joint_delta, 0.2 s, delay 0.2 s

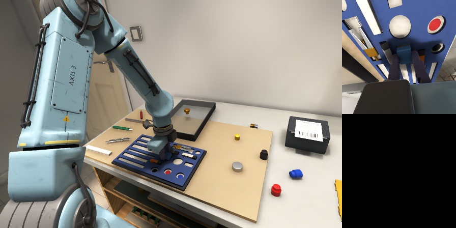R joints -28 36 -28 128 34 28 48, 451 42 47, 0 0 -100, -100 -2 0, 25. Torso joints 503. Base. Camera 16 -303 499, 72 50 -48, 51 -85 -12

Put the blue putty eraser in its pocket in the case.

R509509512501517487496475
